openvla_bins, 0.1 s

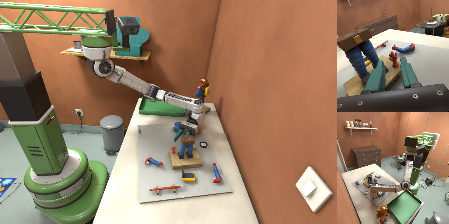R 58 149 929, -55 57 -61, -83 -28 48, 33. Base. Camera 699, 6 -84 -53

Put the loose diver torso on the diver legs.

129 126 129 128 128 128 90 128 128 128
